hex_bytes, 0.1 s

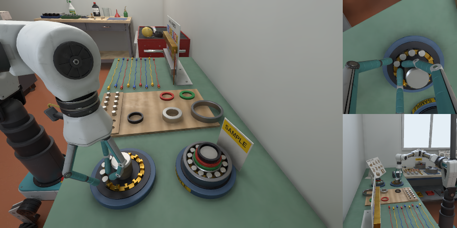R -147 361 221, 0 100 0, 73 0 69, 20, tips 0 -27 199, 9 6 199, -10 6 200. Base. Camera 1270, 2 60 80, 100 -3 0

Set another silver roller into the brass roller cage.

8998577707FD8037D7E38800800800800800800800800800800800800
